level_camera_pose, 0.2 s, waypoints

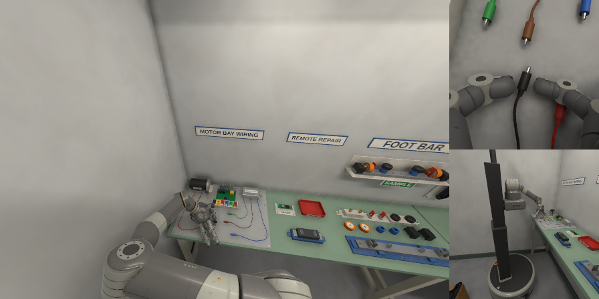R -58 892 468, 58 82 2, 2 0 -100, 20, tips 0 -23 157, 30 125 157, 0 21 160, -30 124 158. Base. Camera 1741, 0 60 80, 100 0 0
R486723367558582502502500400020t500500500i500500500m500500500r500500500 B500500500

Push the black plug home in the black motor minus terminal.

R486723367558581502502501400021i500501501r500503496
